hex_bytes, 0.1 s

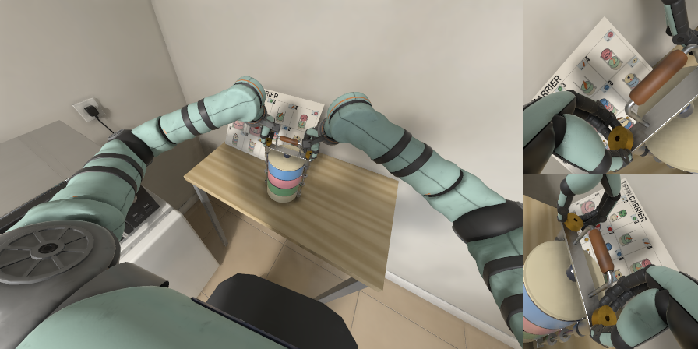R 139 357 391, 0 100 1, -14 -1 99, 21, tips 12 23 104, 20 55 105, 5 57 105. L 12 358 458, -1 100 0, -41 0 -91, 21, tips 13 -23 104, 20 -58 105, 5 -55 104. Base. Head 20 47. Camera 592, -1 75 66, 100 1 0

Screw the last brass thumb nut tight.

8088008008068019D6EC38008008008008008008008008007F98028008027FF9CEED7800800800800800800800800800800800800800800
